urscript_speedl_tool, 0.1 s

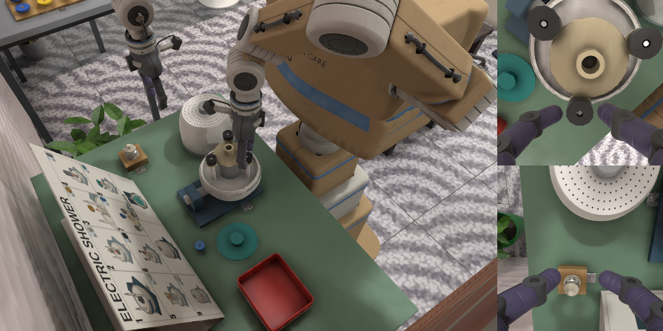R -220 645 678, 0 100 0, 55 0 -83, 33, tips 0 -25 146, 0 24 147. L -5 670 529, 0 100 0, 23 0 97, 31, tips 0 24 146, 0 -23 147. Base. Camera 831, 0 80 60, 100 0 0

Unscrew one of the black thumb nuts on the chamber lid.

speedl(in_tool([0.000, 0.000, 0.000, 0.00, 0.00, 0.00]), a=5) # right
rq_move(188) # right
set_thumb([0.000, 0.000, 0.000]) # right
set_index([0.000, 0.000, 0.000]) # right
speedl(in_tool([0.004, 0.000, 0.000, 0.02, -0.01, 2.15]), a=5) # left
rq_move(193) # left
set_thumb([0.000, 0.000, 0.000]) # left
set_index([0.000, 0.000, 0.000]) # left
set_base([0.000, 0.000, 0.00])
